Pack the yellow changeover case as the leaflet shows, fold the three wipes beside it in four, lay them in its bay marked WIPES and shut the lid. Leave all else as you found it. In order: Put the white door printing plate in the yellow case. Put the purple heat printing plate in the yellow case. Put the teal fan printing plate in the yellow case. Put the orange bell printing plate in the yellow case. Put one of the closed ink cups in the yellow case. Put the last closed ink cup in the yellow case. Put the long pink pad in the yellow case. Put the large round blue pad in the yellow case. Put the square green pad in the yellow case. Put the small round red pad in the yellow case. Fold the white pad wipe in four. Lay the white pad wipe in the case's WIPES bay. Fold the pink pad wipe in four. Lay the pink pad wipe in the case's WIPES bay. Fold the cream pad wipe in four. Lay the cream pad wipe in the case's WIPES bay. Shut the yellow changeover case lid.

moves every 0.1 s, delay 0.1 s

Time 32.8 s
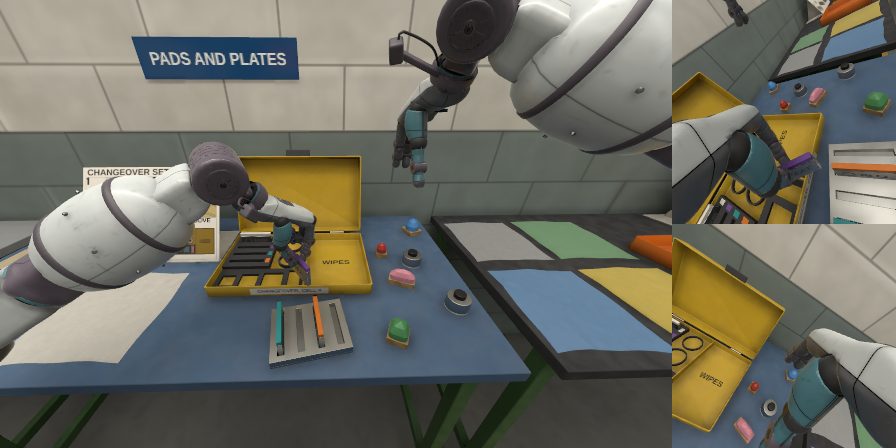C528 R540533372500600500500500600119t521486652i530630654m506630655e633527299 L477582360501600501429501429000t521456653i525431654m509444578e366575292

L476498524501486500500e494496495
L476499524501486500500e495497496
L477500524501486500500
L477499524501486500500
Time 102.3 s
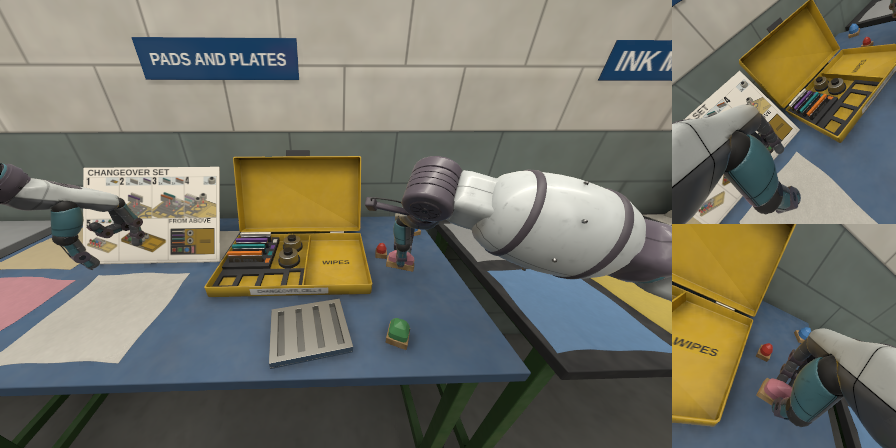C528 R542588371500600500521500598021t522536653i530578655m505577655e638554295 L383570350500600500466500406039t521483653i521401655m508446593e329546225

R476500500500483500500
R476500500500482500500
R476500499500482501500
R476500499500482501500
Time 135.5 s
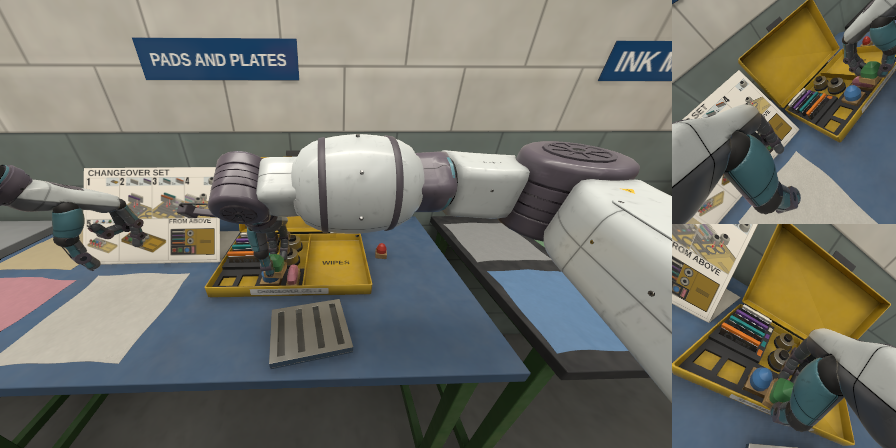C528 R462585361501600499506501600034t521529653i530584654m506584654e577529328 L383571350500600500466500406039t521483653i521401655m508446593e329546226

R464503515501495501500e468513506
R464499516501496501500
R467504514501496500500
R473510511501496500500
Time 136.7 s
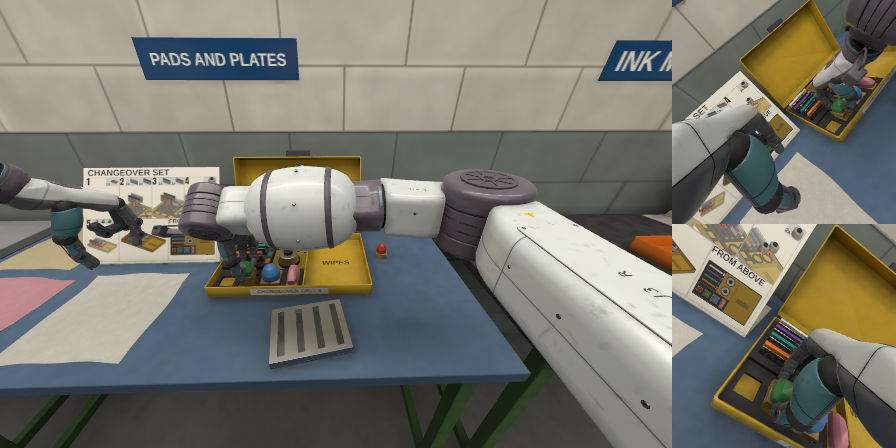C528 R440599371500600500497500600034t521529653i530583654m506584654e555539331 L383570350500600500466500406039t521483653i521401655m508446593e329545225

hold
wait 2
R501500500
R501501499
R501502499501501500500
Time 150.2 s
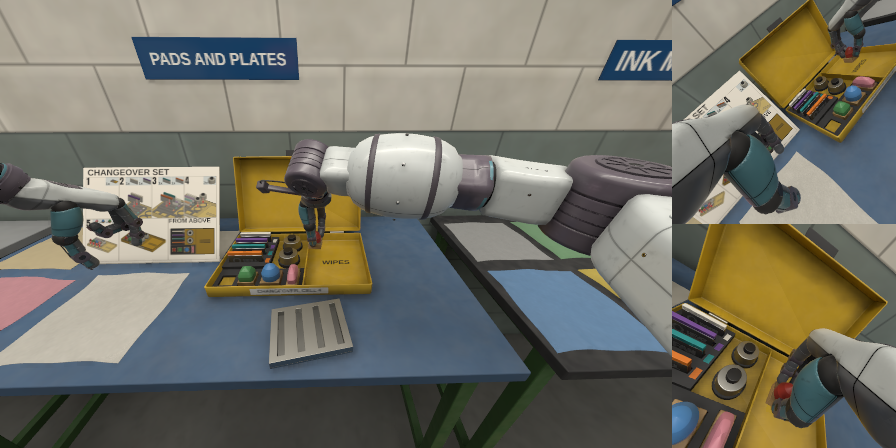C528 R484585387500600500507500600025t522534653i530579655m506580654e592532324 L383570350500600500466500406039t521483653i521401655m508446593e329545225

R463500489500498500500e470499508
R463500489e470499507
R463499488500498501500e471499506
R463500488e470497505
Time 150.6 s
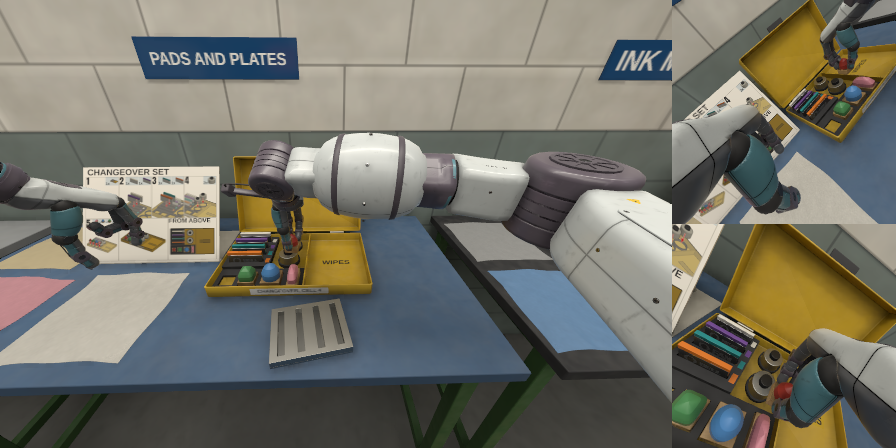C528 R466585382500600500505500600025t522534653i530579655m506580654e576532328 L383570350500600500466500406039t521483653i521401655m508446593e329545225

R463499489501498500500
R462499489501498500500
R462501488500498500500
R463500489e467498502
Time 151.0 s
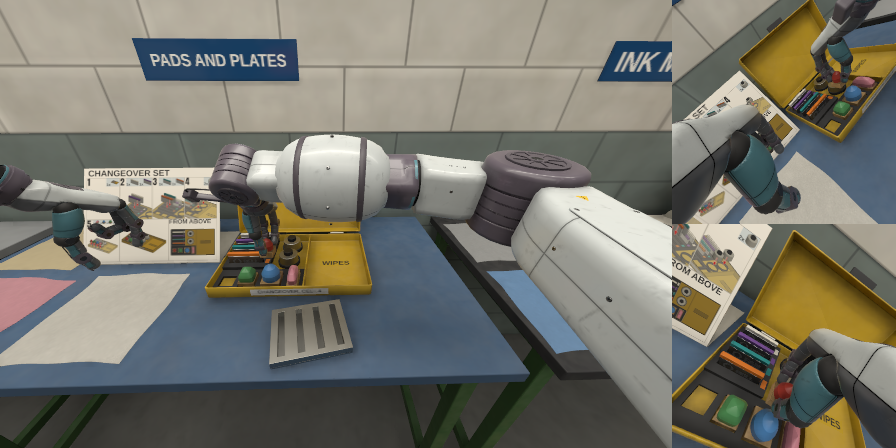C528 R452585378500600500502500600025t522534653i530579655m506580654e565532330 L383571350500600500466500406039t521483653i521401655m508446593e329545226

R463499488500498500500
R463499488
R464501489501498501500
R470507491e473502499
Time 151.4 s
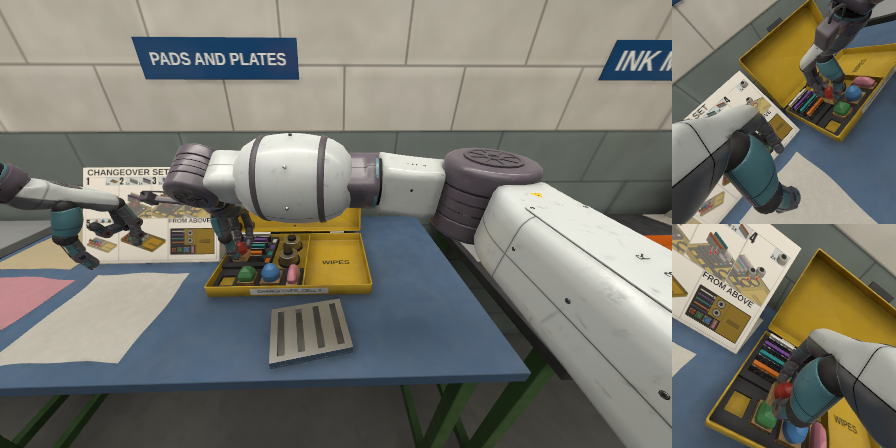C528 R435585372500600500500500600025t522534653i530579655m506580654e548532330 L383570350500600500466500406039t521483653i521401655m508446593e329545225

R478515493
R487523496500499500500
R495529499
R500526500
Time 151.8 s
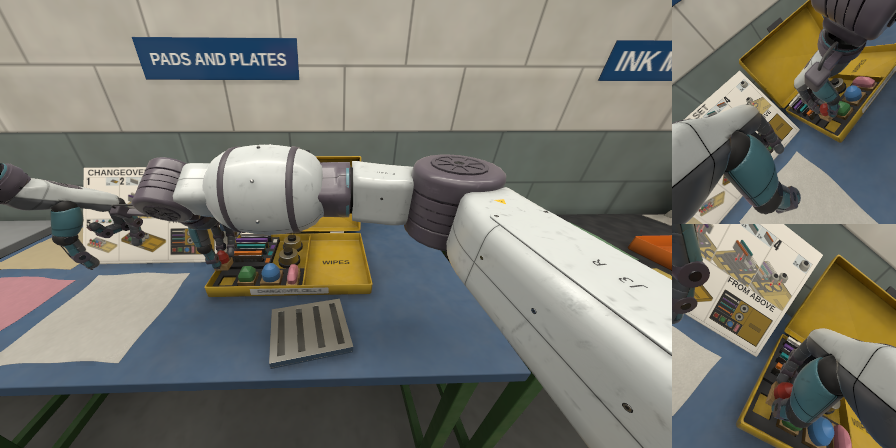C528 R427590370500600500498500600025t522534653i530579655m506580654e542534330 L383570350500600500466500406039t521483653i521401655m508446593e329545226

R500520499e500510501
R500511499e501502500
R500505500
hold
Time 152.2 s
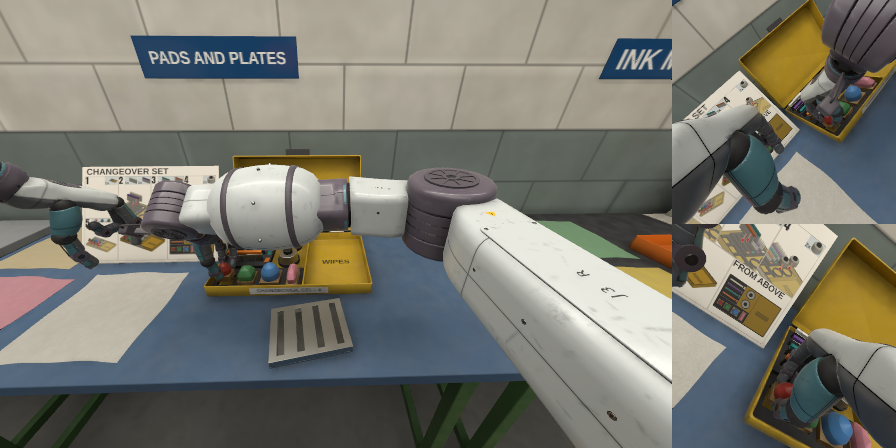C528 R426599369500600500498500600025t522534653i530579655m506580654e542538330 L383570350500600500466500406039t521483653i521401655m508446593e329545225

hold
R500499500
hold
hold
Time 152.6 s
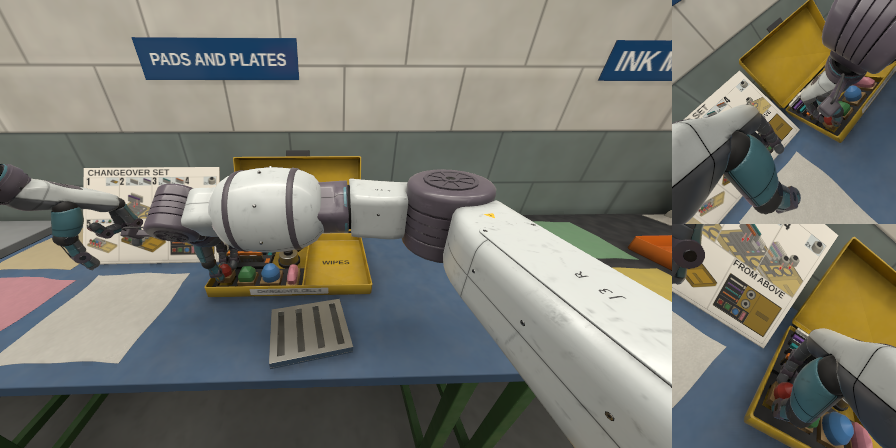C528 R426599370500600500498500600025t522534653i530579655m506580654e542539330 L383570350500600500466500406039t521483653i521401655m508446593e329545225

hold
R500499500
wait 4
R500501499501500500500
R500501499502501500500
R500501499503501500500
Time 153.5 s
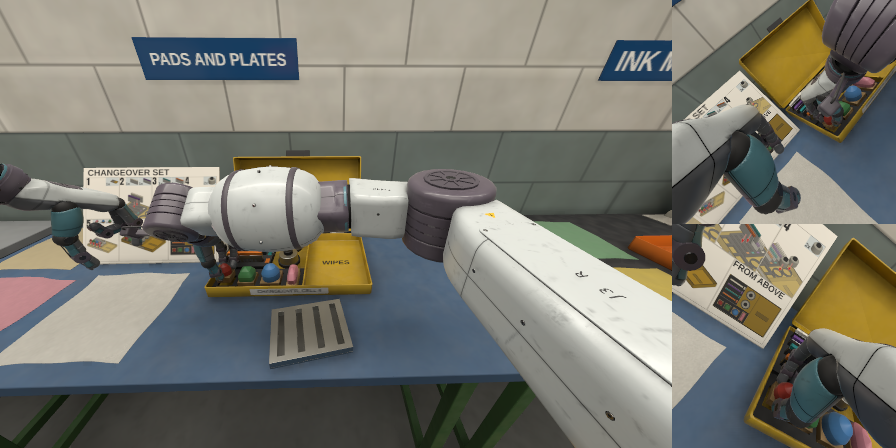C528 R426600369500600501498499600025t522534653i530579655m506580654e542539330 L383570350500600500466500406039t521483653i521401655m508446593e329545225

R500501498503500500500
R500502498503500500500
R500501499
R500501499502500500500
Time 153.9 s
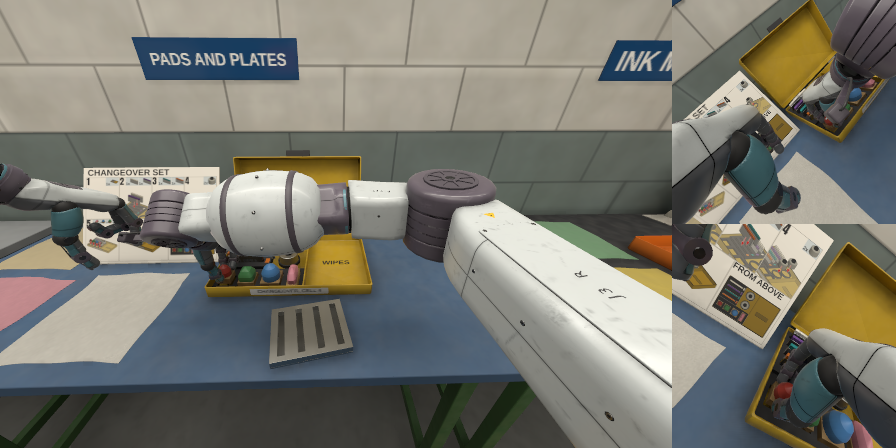C528 R426600369500600505499495600025t522534653i530579655m506580654e542539330 L383570350500600500466500406039t521483653i521401655m508446593e329545225

R500501499502500500500
R500501499502500500500
hold
hold
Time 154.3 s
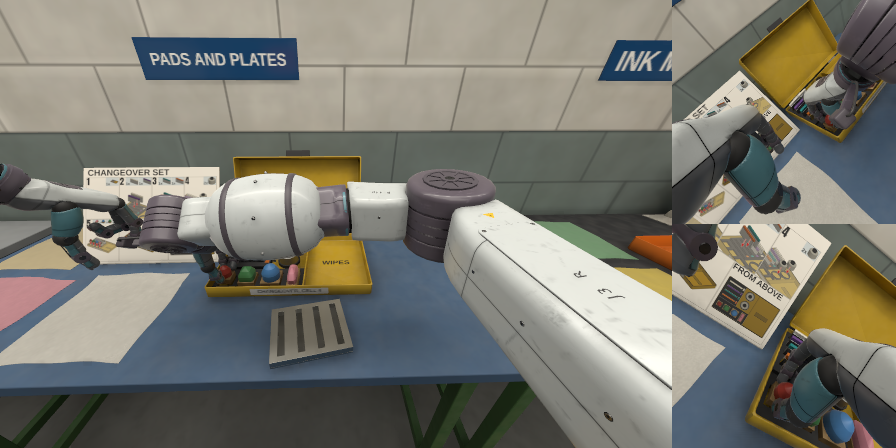C528 R426600369500600508499492600025t522534653i530579655m506580654e542539330 L383570350500600500466500406039t521483653i521401655m508446593e329545225

hold
R500501500
R500502500
R500503500
R500503500
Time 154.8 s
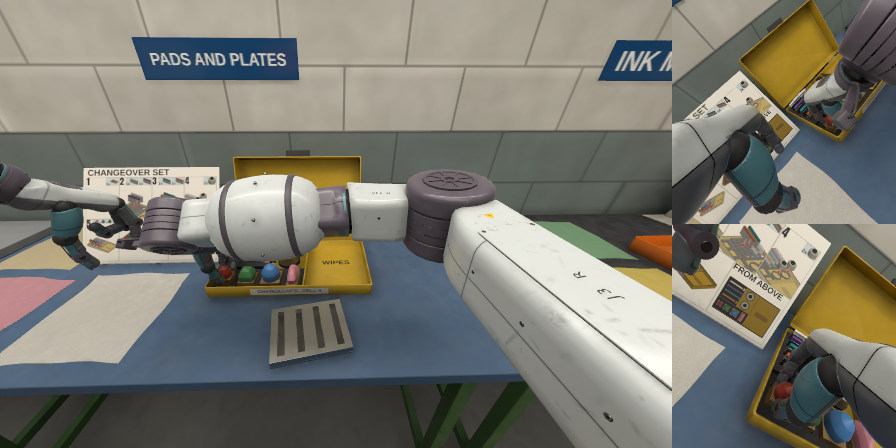C528 R426601369500600508499492600025t522534653i530579655m506580654e542539330 L383570350500600500466500406039t521483653i521401655m508446593e329545225

R500503499
R500503499
R500502500
R500502500
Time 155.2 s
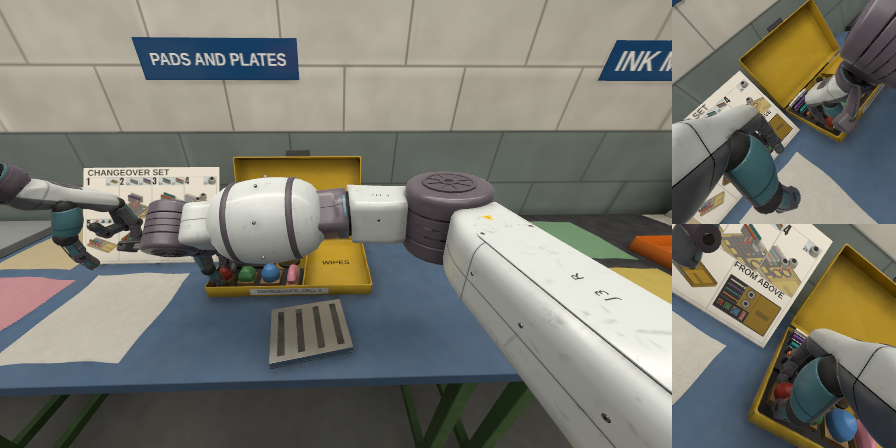C528 R426602369500600508499492600025t522534653i530579655m506580654e542540330 L383570350500600500466500406039t521483653i521401655m508446593e329545225

hold
R500501500
hold
hold
hold
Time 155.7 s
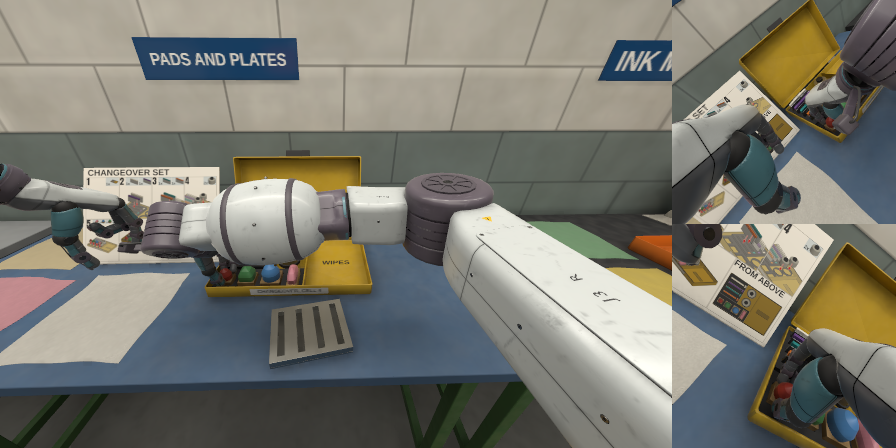C528 R426603369500600508499492600025t522534653i530579655m506580654e542540330 L383570350500600500466500406039t521483653i521401655m508446593e329545225

hold
hold
R500501500
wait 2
R500500500
hold
Rt500503499i500497499m500499500
Rt500501500i500500501m500499500
Rt500499500i500501500m500501500
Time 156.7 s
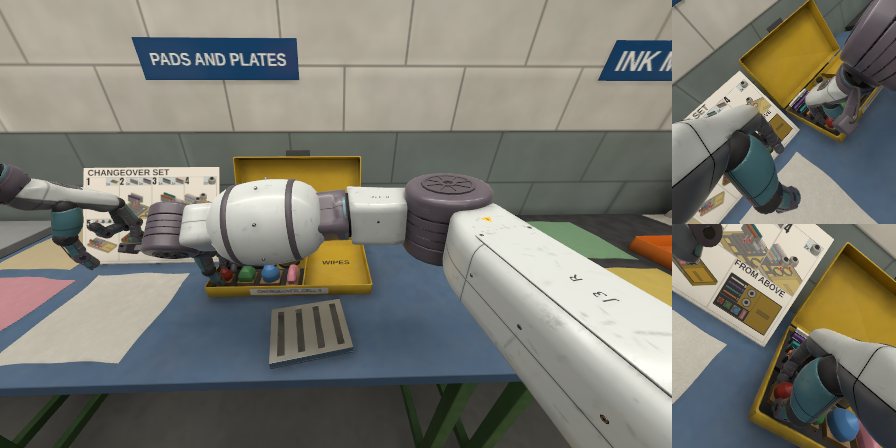C528 R426603369500600508499492600025t522534653i530579655m506580654e542540330 L383570350500600500466500406039t521483653i521401655m508446593e329545225

hold
Rt500499500i500501499m500502500
Rt500498500i500502500m500502500
Rt500494500i500506500m500505500
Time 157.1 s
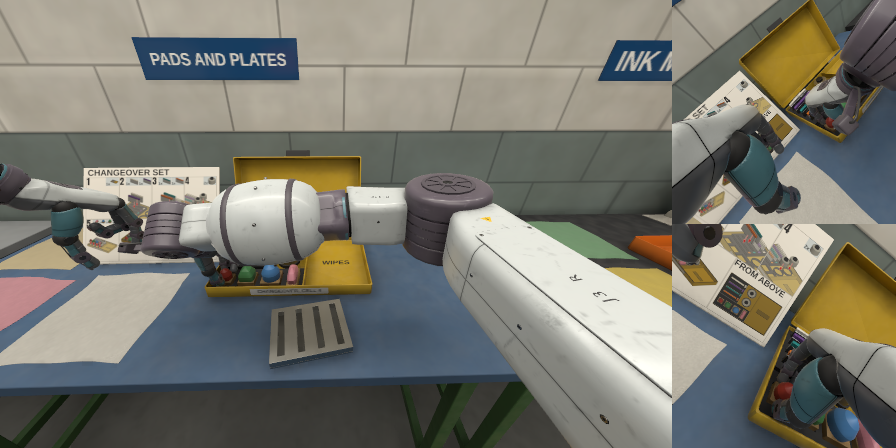C528 R426603369500600508499492600028t522533653i530581655m506581654e542540330 L383570350500600500466500406039t521483653i521401655m508446593e329545225

Rt500493500i500507500m500506500
Rt500496500
Rt500499500i500502500
R500500500
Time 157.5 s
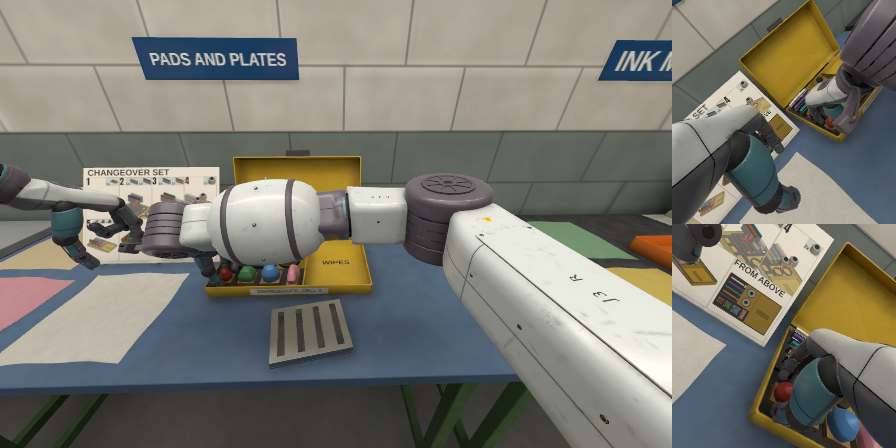C528 R426603369500600508499492600038t522529653i530588655m506587655e542540330 L383570350500600500466500406039t521483653i521401655m508446593e329545225

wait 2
Rt499499500
hold
R500500501
R500498501
R500494500
R500493500
hold
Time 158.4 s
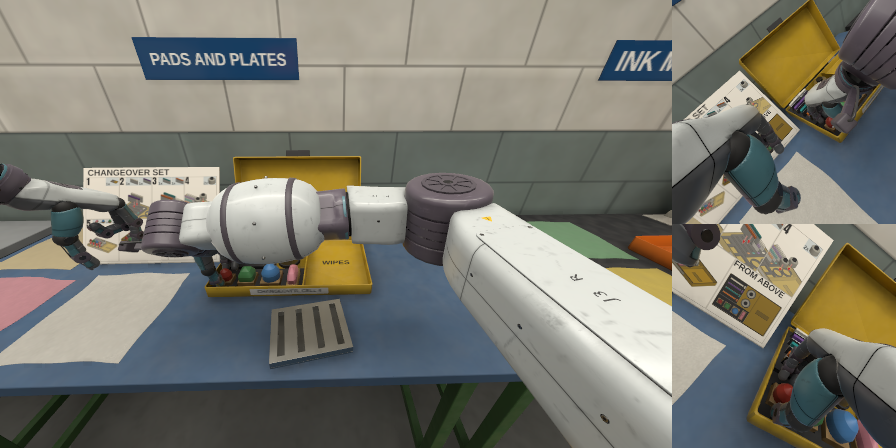C528 R426601369500600508499492600039t521528653i530588655m506587655e542540330 L383570350500600500466500406039t521483653i521401655m508446593e329545225

hold
hold
R500495500
R500488499e499491500
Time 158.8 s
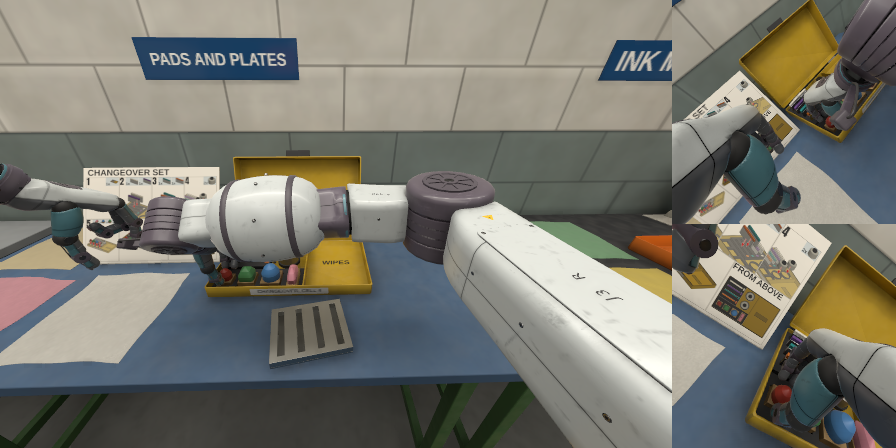C528 R426601369500600508499492600039t521528653i530588655m506587655e542539330 L383570350500600500466500406039t521483653i521401655m508446593e329545225

R501479499e500484499
R502475499
R509474499500499500500
R518481498499497499500
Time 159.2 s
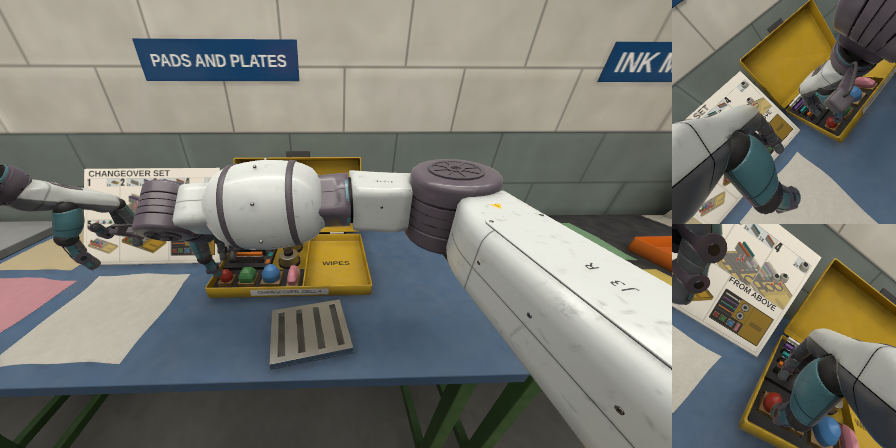C528 R428592369500600508498492600039t521528653i530588655m506587655e544534330 L383571350500600500466500406039t521483653i521401655m508446593e329545226

R527484499499495500500
R533490498499494500500e540492500
R537493498499494500500
R537493497498494499500
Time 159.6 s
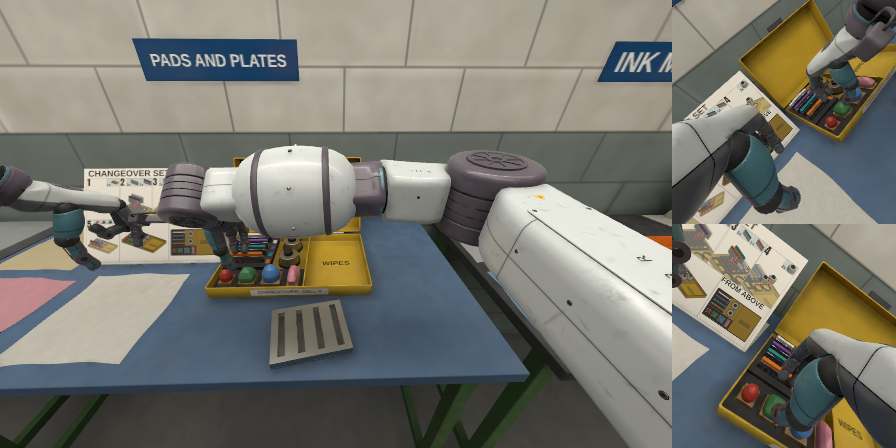C528 R441586368499600508490492599039t521528653i530588655m506587655e559531330 L383571350501600500466501406039t521483653i521401655m508446593e329545225

R537495497498494499500
R537495498498493500500e544497494
R538495498498493500500
R538495498498494499500
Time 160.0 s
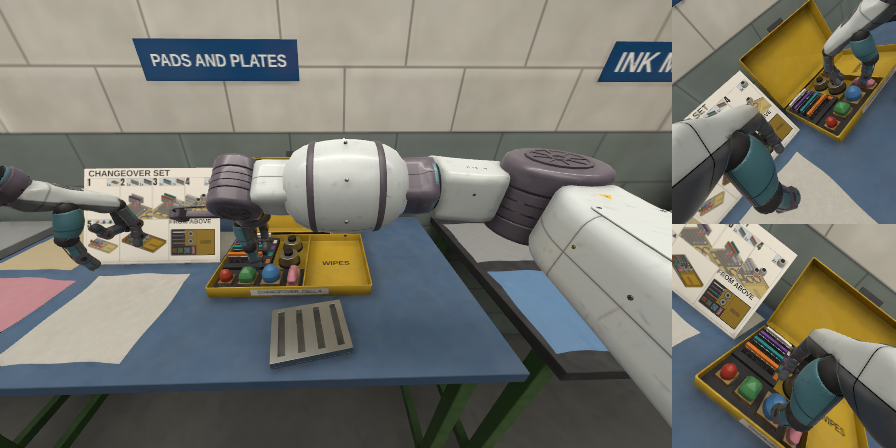C528 R457584367499600505480494598039t521528653i530588655m506587655e578530327 L383571350501600500466501406039t521483653i521401655m508446593e329545225

R537494498499494499500
R537495498499493500500e541500488
R537494498498493500500e542499486
R538494498498494500500e539500485
